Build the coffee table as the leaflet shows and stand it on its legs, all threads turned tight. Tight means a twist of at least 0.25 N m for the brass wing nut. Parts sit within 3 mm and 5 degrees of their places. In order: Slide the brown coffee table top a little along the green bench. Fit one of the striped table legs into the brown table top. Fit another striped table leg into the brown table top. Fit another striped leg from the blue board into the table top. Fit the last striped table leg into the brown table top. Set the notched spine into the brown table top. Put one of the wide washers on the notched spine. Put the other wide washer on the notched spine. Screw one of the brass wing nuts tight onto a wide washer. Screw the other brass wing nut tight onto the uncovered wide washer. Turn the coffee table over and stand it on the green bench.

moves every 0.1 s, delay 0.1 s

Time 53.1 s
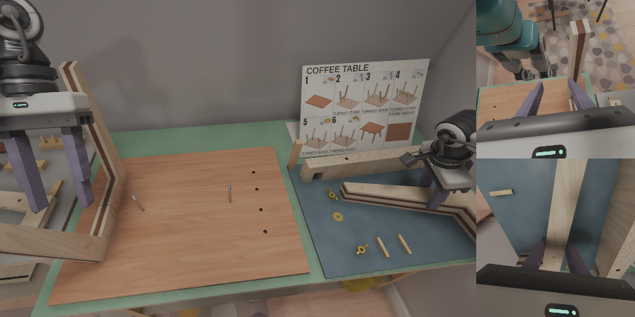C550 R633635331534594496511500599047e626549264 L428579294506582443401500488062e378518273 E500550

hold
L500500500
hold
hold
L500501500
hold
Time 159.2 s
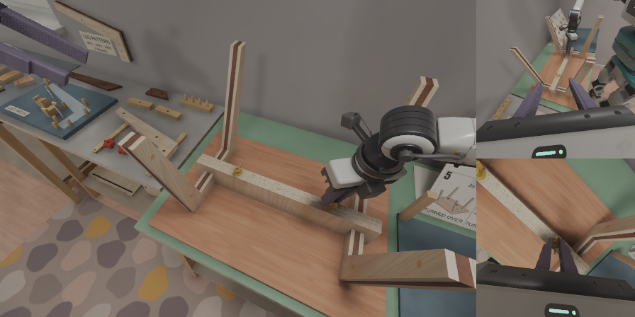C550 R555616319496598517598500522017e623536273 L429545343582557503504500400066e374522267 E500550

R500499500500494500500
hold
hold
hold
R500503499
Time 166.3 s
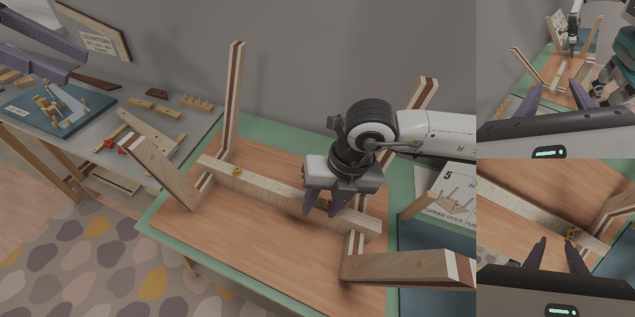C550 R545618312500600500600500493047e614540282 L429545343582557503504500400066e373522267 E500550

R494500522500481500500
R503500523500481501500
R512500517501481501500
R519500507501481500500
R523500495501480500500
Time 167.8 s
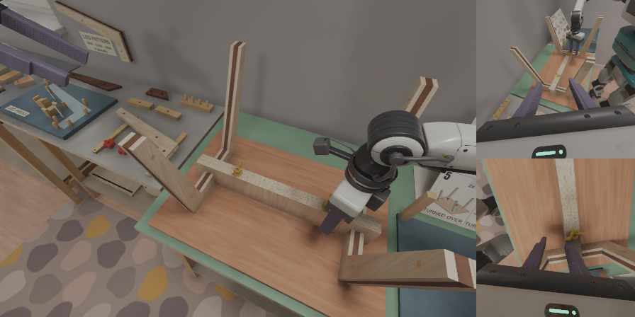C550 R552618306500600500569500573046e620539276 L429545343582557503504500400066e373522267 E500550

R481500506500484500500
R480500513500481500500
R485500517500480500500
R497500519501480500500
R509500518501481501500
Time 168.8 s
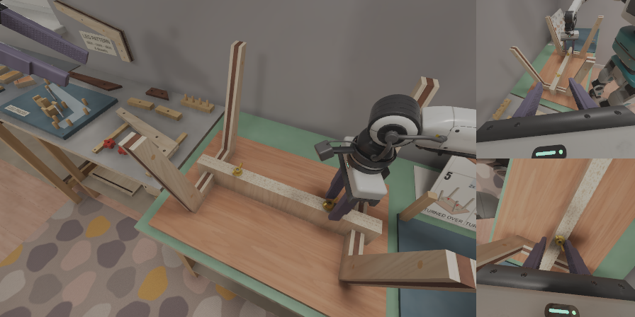C550 R558618314499600500509500600046e620537277 L429545343582557503504500400066e374522267 E500550

R510501479500481499500
R496501479499481499500
R485500482499481500500
R478500490499480500500
R476500499499480500500
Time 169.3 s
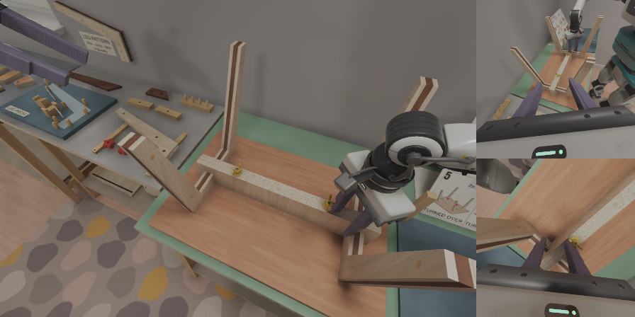C550 R558619306500600501474499597046e624537271 L429545343582557503504500400066e373522267 E500550

R482500510500481500500
R492500519500481501500
R504500524500481501500e495495506
R513500526500481500500
R522500523501481500500
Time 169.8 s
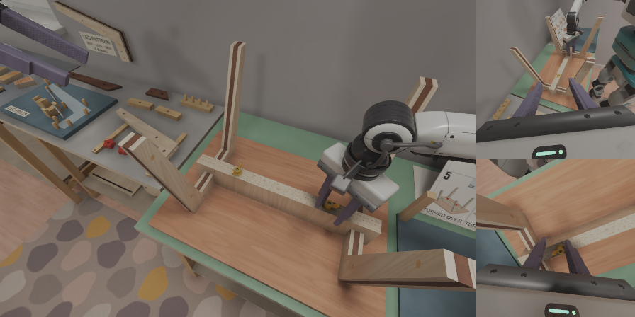C550 R554619313500600500441500581046e618537278 L429545343582557503504500400066e373522267 E500550

R528500517501481500500
R528500505501481500500
R522501494500481500500
R513501484500481499500
R504501477500481499500
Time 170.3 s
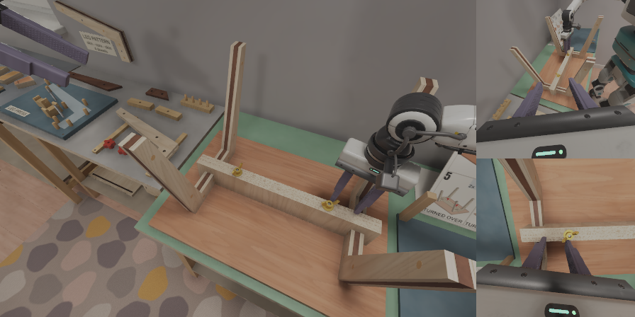C550 R566619317499600500416499555047e623536272 L429546343582557503504500400066e374522267 E500550

R493501476499481500500
R485501480499480500500
R480500493499480500500
R480500506500481500500
R483500517500481500500
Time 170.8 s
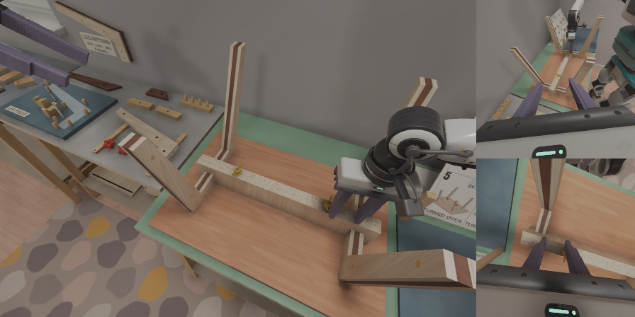C550 R560619310500600500402500521046e624536271 L429546343582557503504500400066e373522267 E500550

R487500524500482500500e485497520
R490502519500489500500
R493504509500496500460
R496505501500499501460
R499504499501500501460
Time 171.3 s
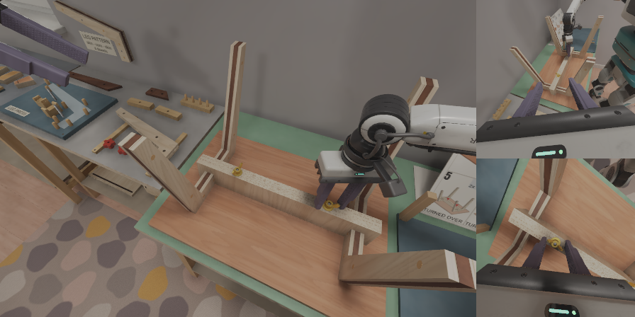C550 R555620317500600499400500500046e617536280 L429545343582557503504500400066e374522267 E500550

R500503500
R498502500500501500460
R497500501500500500480
R498500500500500500500
hold
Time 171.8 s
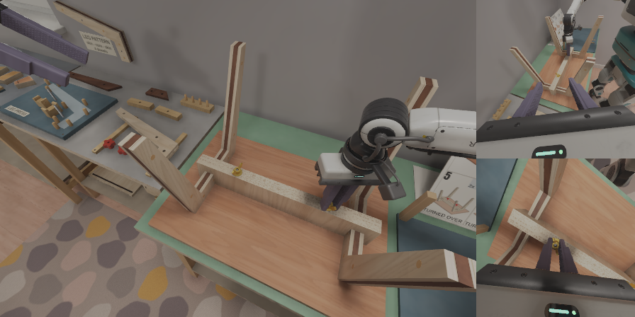C550 R555621317500600500400500501016e617536279 L429545343582557503504500400066e373522267 E500550

hold
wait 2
R498500501500522500500
R498500501500545500500
R498500500500554501500
R499500500500555501500e501500499
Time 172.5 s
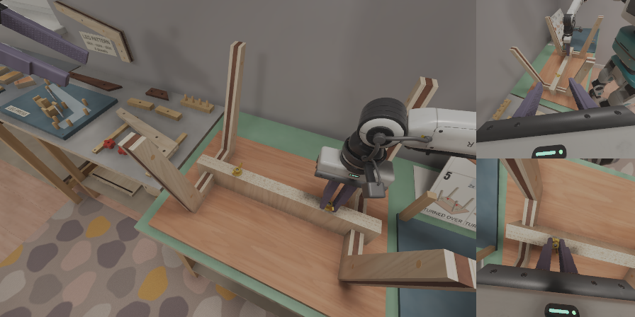C550 R555621317500600500409500541016e617537280 L429545343582557503504500400066e373522267 E500550

R499500500500554500500
R500500500500554500500
R500500499500554500500
R500500499500554500500
R501500498500554500500
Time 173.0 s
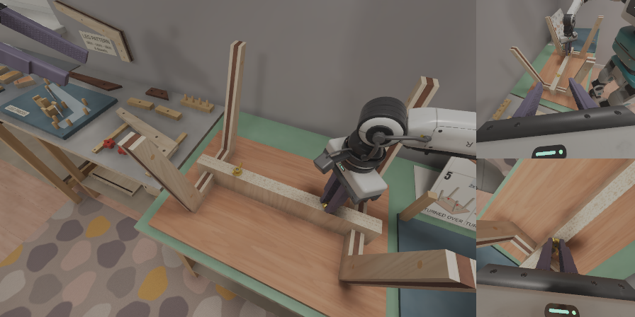C550 R554621318500600500487500599016e617538279 L429545343582557503504500400066e374522267 E500550

R501500498500554501500e501501498
R501500497500554501500
R501500497499554500500
R500500496499554500500
R500500496499554500500
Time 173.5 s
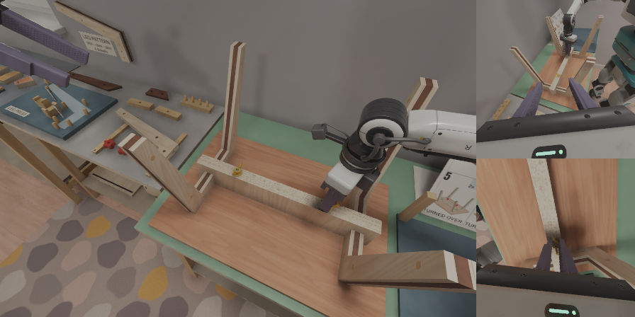C550 R555622318500600501577499563016e618540279 L429546343582557503504500400066e373522267 E500550

R500500495498554501500e500499500
R499500495498553501500
R499500495498545501500
R498499495499536501500
R498499495499531501500
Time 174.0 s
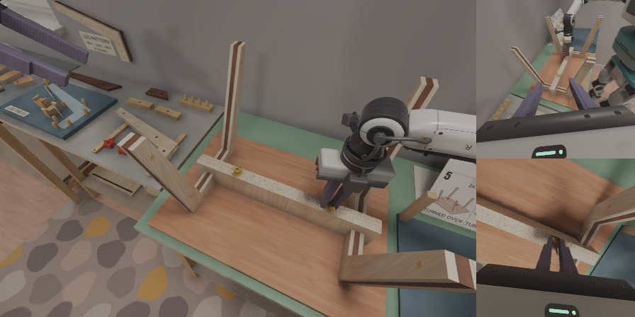C550 R555621318500600501597500476016e618541278 L429545343582557503504500400066e373522267 E500550

R497499495499531501500
R497499495499531501500
R497499495499531501500
R496499495499531501500
R496499496499531502500
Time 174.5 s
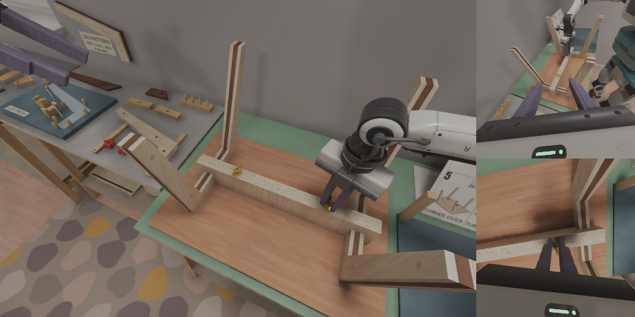C550 R555621318501600501568500427016e618542278 L429545343582557503504500400066e373522267 E500550

R496499496499531502500
R496499496499530502500e500498500
R496499496499523501500e501497500
R496499497499516501500
R497499497500512502500
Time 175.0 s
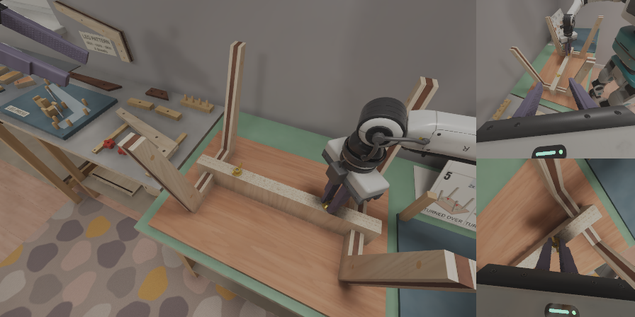C550 R555621318501600500527500404017e618542278 L429545343582557503504500400066e373522267 E500550

R497499497500512502500
R497499497499512501500
R497499497499511501500
R497499497500508501500
R500500500500497500500
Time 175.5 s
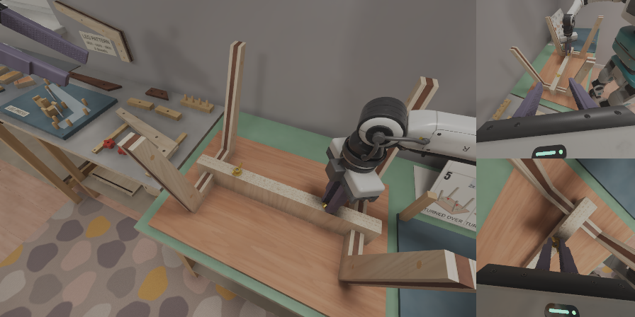C550 R555621318501600500509500400017e618543278 L429545343582557503504500400066e373522267 E500550

hold
hold
hold
hold
R500500500500500500534 L494504497500500500504
L487509494
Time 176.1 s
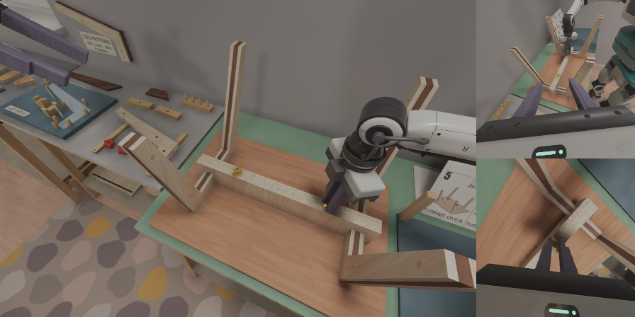C550 R555621318501600500513500401016e618543278 L429545343582557503503500400066e373522267 E500550

L478514490500499499500
R500499500 L471518487
L466522485
R500498500 L464524484500499499500
R500491500 L463525484
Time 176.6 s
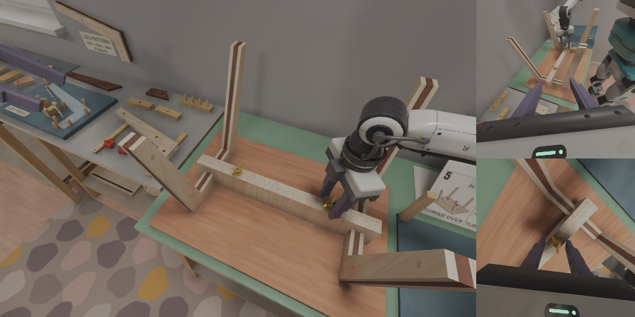C550 R555621318501600500513500401050e618543278 L415555336583556504505500400070e369526261 E500550

R500482500500498500520 L463524483
R500477500500490500500 L463524483500499500500
R500477500500479500500 L463524484
R500481500500469500500 L466523485499499500500
R500484500500462500500 L471520487
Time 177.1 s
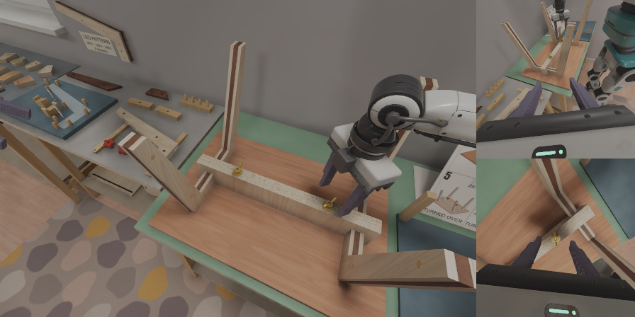C550 R555611318501600501534500406070e618540278 L395568327583555506507501400070e366531254 E500550

R500487500500459500500 L478515490500500500500
R500490500500458500500e499492501 L486510494
R500494500500458500500 L494505497
R500496500500458500500
R500498500500458500500 L500500500
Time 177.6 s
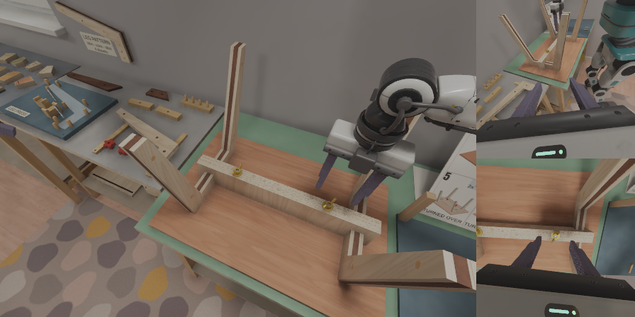C550 R555606318500600501590500457070e619537278 L386575323584555506507500400070e366533254 E500550

R500499500500458500500
R500500500500458500500
R500501500500458500500
R500501500500459500500
R500500500500459500500e499497501
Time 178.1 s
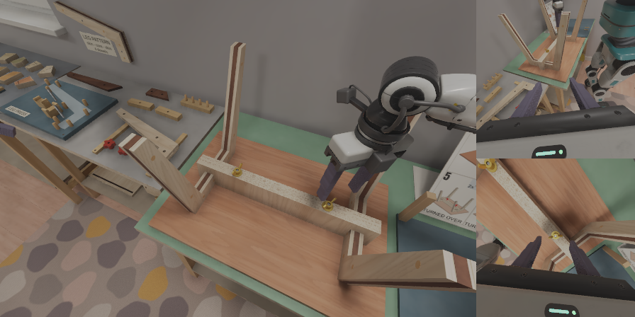C550 R555606318500600501594500534070e619537278 L386574323583555506507500400070e366533254 E500550

R500500500500458500500
R500500500500458500500
R500500500500458499500
R500500500500459499500
R500500500500464500500
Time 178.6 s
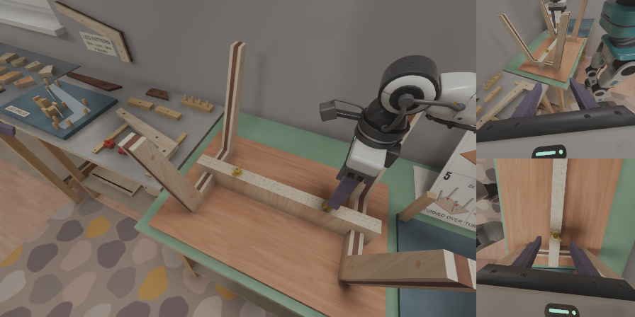C550 R555605318500600500543500591070e619536278 L386574323583555506507500400070e366533254 E500550

R500500500500470500500
R500500500500478500500
R500500500500486500500e499497501
R500500500500493500500
hold
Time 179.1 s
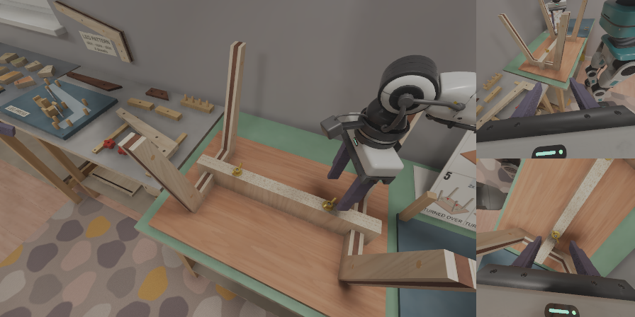C550 R555605318500600500500500600070e619536278 L386574323583555506507500400070e366533254 E500550

hold
B500500499
B500500492
B500500479
L501500501 B500500464
R501500500 L502500501 B500500451
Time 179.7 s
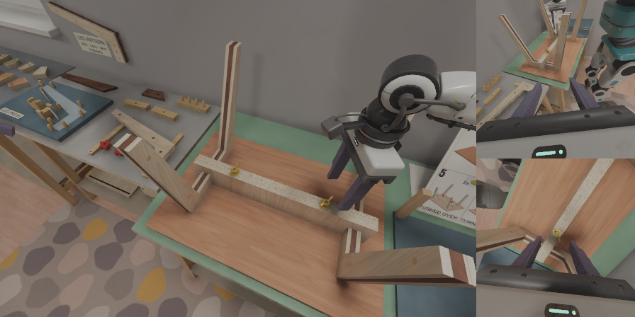C550 R555605318500600500500500600070e619535278 L386574323583555506507500400070e366533254 E500550

L502500501 B500500440
R501500499 B500500433
B500500429
B500500428
R500500500 L500500500 B500500431
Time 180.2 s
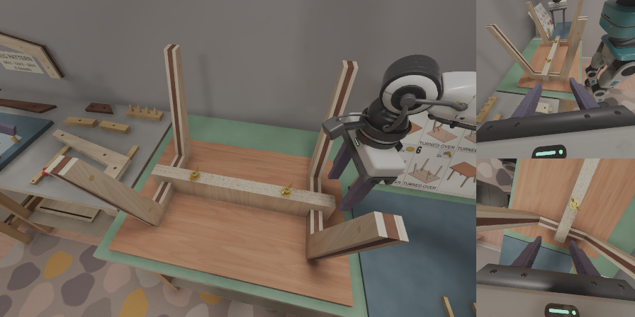C550 R556605318500600500500500600070e619535278 L386574324583555506507500400070e366533254 E500550

B500500437
B500500446
B500500458
R499500500 B500500473
L498500499 B500500488
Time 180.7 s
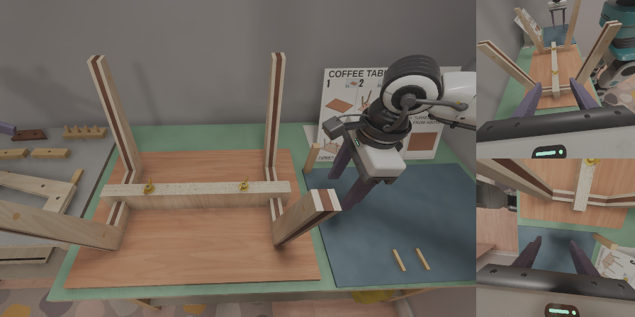C550 R556605318500600500500500600070e619535277 L386574324583555506507500400070e366533254 E500550

R498500501
L498500499
R500500500
hold
hold
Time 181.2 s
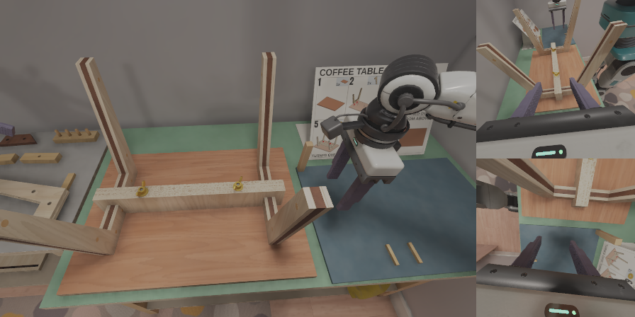C550 R555605318500600500500500600070e619535278 L386574323583555506507500400070e366533254 E500550

hold
hold
R500504500e500504500 L500504500e500504500
R500511500e500511500 L500511500e500511500
R500519500e500518500 L500519500e500518500
R500524500e500522500 L500524500e500522500
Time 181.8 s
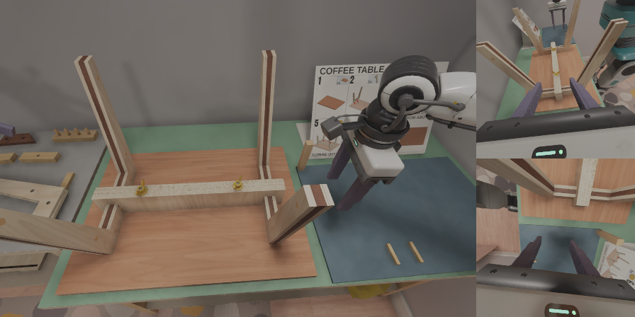C550 R555605318500600500500500600070e619535278 L386574323583555506507500400070e366533254 E500550

R500526500e500524500 L500526500e500523500
R500524500e500523500 L500524500e500522500
R500521500e500521500 L500521501e500521500
R500519500e500520500 L500518500e500521500
R500514500e500518500 L500513500e500519500
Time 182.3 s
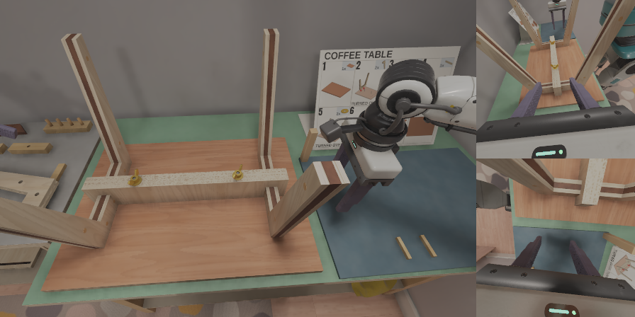C550 R555607318500600500500500600070e619536278 L386575323583555506507500400070e366533254 E500550

hold
L500501500
hold
hold
hold
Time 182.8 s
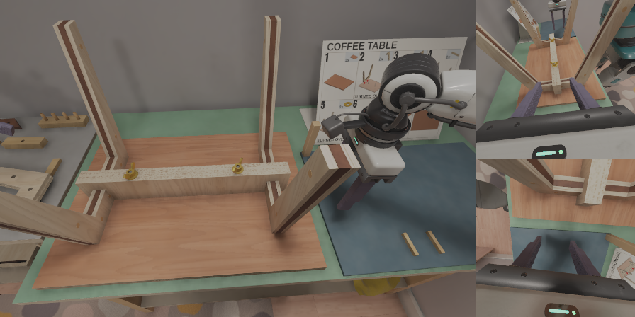C550 R555605318500600500500500600070e619535278 L386574323583555506507500400070e366533254 E500550

R498500503500500505500 L501508500500500499500
R497499506500499510500 L501518500
R495498509500499516500 L502530501500500497500
R494497512499499521500 L502539502500500496500
R494496514499498524500 L503544502500500496500
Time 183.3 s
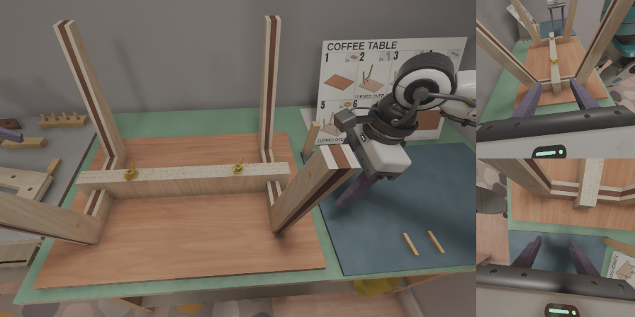C550 R554605320486599500499500600070e622536274 L386581324585553506507500400070e367536255 E500550

R493495515500498525500 L505544502500500496500
R493495515500499525500 L510537501501500495500
R494494515499499524500 L515530501501500494500
R495493514499499524500 L518527501500499493500
R495493514499499525500 L519526502500500493500
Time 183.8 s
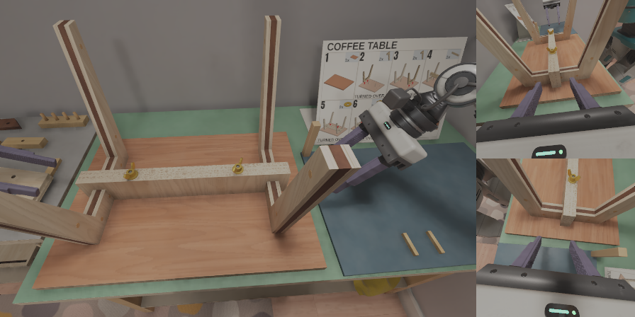C550 R550602328444583497496501600070e627542266 L391602324590544506507500400070e371547262 E500550

R494494514499498525500 L515520501501500495500
R493496513500498524500 L510514501500500497500
R488505509500499521500 L504507500500500498500
R483516505499500516500 L502502500
R480523501499500512500
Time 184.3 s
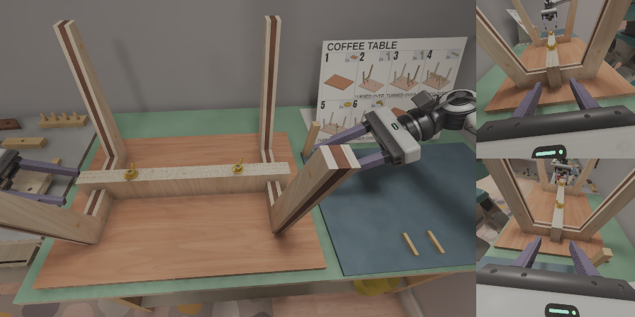C550 R547600335414550494493500600070e624552268 L398611325593536506507500400070e376555266 E500550

R481524499500500509500e489517506
R485520499500500506500e491512504
R490514500500500503500
R495508500500500501500
R498502500
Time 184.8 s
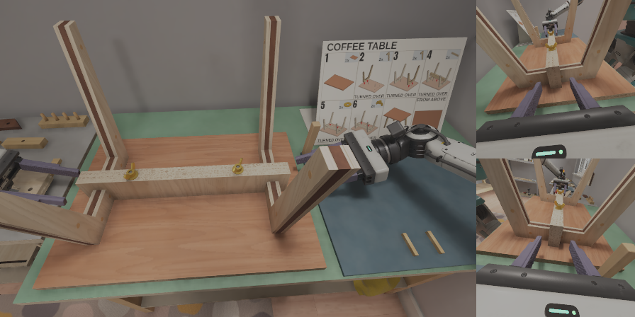C550 R538611335407536493493500600070e618561271 L398611325593536507507500400070e375555266 E500550

hold
hold
R494503499500500500482 L506503501500500500482
R487505499 L513505501
R480507498 L519507501
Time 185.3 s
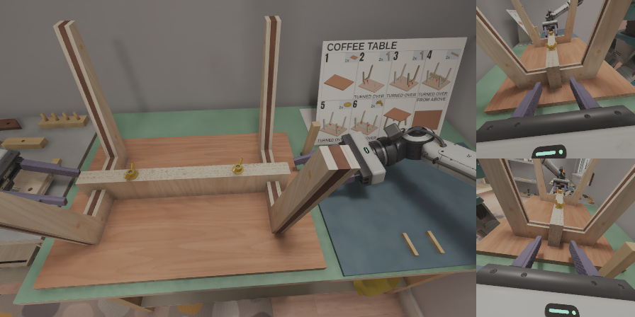C550 R536612335407536493493500600070e617562271 L399612325593536506507500400070e375555266 E500550

R478508498 L521508501
R481508498 L518507501
R486506499 L514506501
R490504499 L510504501e499496499
R492503499 L507503501
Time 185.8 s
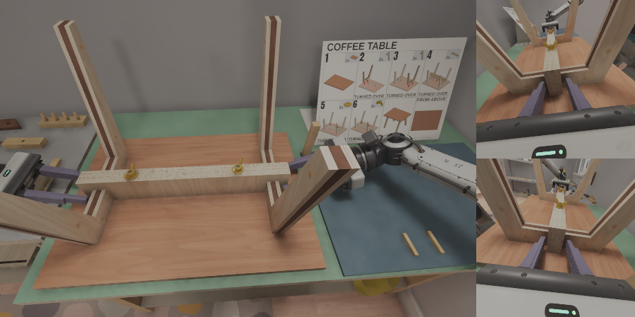C550 R527616334407536493493500600052e614565273 L408616325593536506507500400052e373554262 E500550

L504501501
L502501500
R498500500500500500460 L500500500500500500460
R498500500500500500460 L500500500500500500460
R498500500500500500460 L500500500500500500460
hold
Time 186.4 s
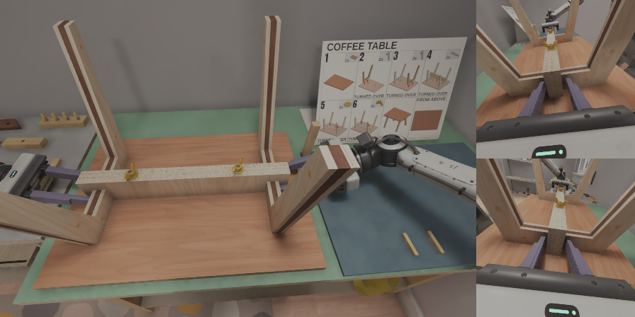C550 R525617334407536494493500600052e614566273 L410616326593536506507500400052e373553262 E500550

R498499500500500500460
R498499502500500501490
R498499502500500501490
R498499502500500500490
L500500500500500500460
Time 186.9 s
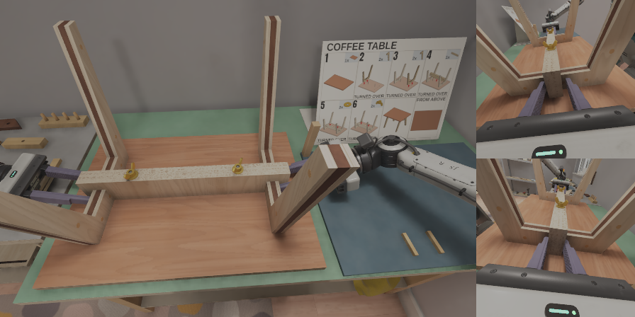C550 R525617333407536493493500600036e614566273 L410616326593536506507500400042e373553262 E500550

L501501498500500500490
L501501498500500500490
L501501498500500500490
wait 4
R494499502 L505501498
R490499501 L509500499
R486497501 L513499499
R483495501 L516496499
R481491501 L519493499
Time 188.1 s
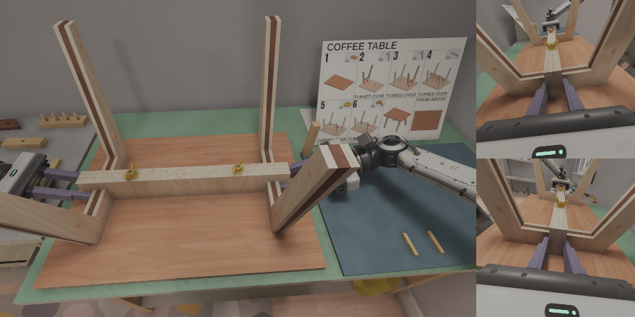C550 R525617333407537494493500600036e614566273 L410616326593537507507500400036e373553262 E500550

R479487500 L520489499
R478482500 L521483500
R478476499 L521478501
R479470499 L521472502
R479467498 L522469503
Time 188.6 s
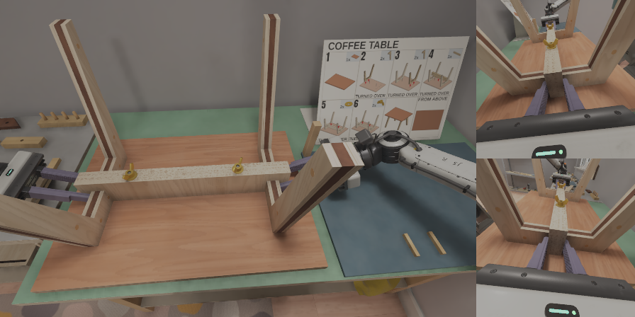C550 R525616333409541493492501600036e615564272 L410615324591541507508499400036e370549257 E500550

R479467498 L522470504
R479470498 L522472503
R479474498 L522476503
R479478498 L522481503
hold
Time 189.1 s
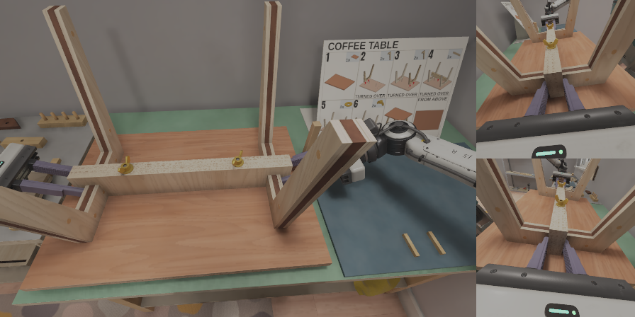C550 R525610333409541493492501600036e617561272 L410609324591542507508498400036e368546255 E500550

hold
hold
hold
R479472498 L521475503
R480464498 L521467503
R480462497 L521464502
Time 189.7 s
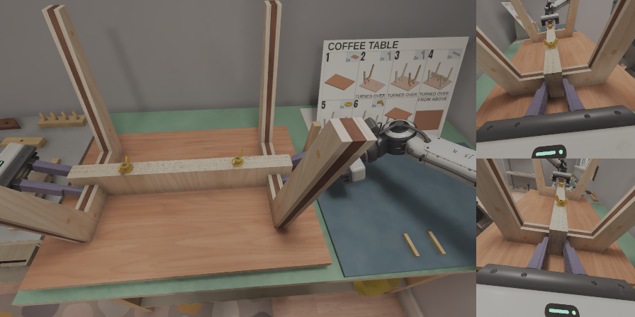C550 R525609333409542493493502600036e617560272 L410608324591542507508498400036e368546254 E500550

R480466496 L521468500502501493500
R480467494499500507500 L521469499500501493500
R481462493498500507500e502492502 L521466498499501492500
R481459491496501507500 L521462496498501492500
R481458489494501507500 L521460494496501492500
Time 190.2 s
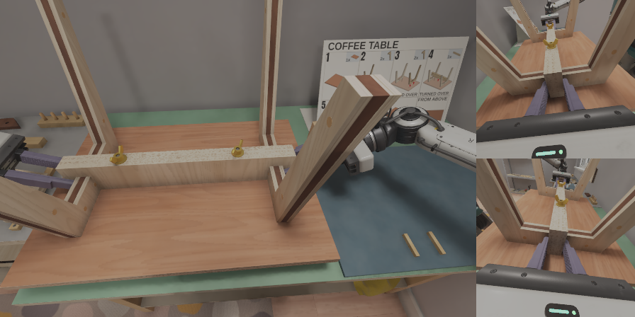C550 R525600332410542491493505600036e619556271 L410599323591542506508495400036e366542251 E500550

R481456488492501507500 L520458493493501492500
R482455488490501506500 L520458492491500492500
R483455487487501506500 L520457491489500492500
R483456486486502506500 L520458490487500492500
R483458486485502506500 L519459491486500492500
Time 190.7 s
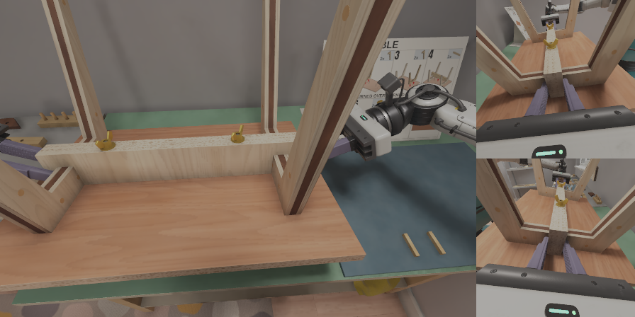C550 R525587327410541483493524597036e621550272 L411586318592540498508476403036e365539248 E500550

R484458487484502505500 L519460490486499493500
R484460487484503505500 L518462491485499493500e499492499
R484463487484503505500 L518465491485499493500
R486466488484503504500 L519467492485499494500
R488467490484503503500 L521470493485498494500
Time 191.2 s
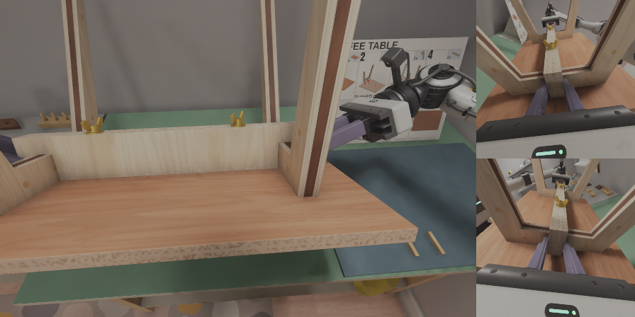C550 R526575321410534472494554584036e621546273 L411574313593534486507446416036e365536249 E500550

R491469491484503503500 L523472495485498494500
R493472492484503503500 L526474496485498495500
R496474494484504503500 L528476498485498495500
R498476496484503502500e501494500 L530477499485498495500
R499477497484503502500 L532479500485498496500
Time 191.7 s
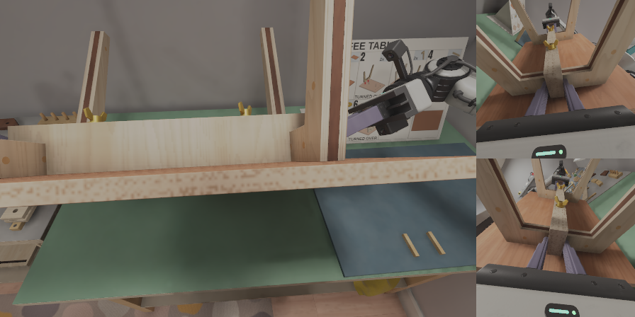C550 R530567317410524463496579561036e621545273 L415566309594525477506421439036e366536251 E500550

R500478498484503501500 L533479501485499496500
R501477498484503501500 L533479501485499496500
R501476498485503501500 L533477501485498496500
R500473498485503501500 L532474500485499497500
R500469498484502500500 L532470500485499497500
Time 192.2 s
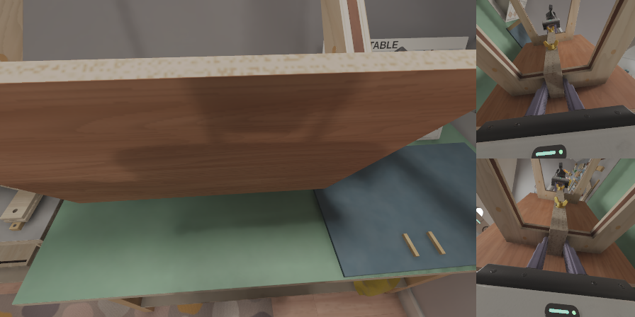C550 R538562318410513458498595532036e620544274 L424562309595513472504405469036e367537254 E500550

R498464498484502500500 L530466500485499497500e500493502
R496461497484502500500 L528462500485499497500e499490501
R494457497485502500500 L525458500485499497500
R492455497485501500500 L523456499485499497500
R488454497485501500500 L520455499485499497500
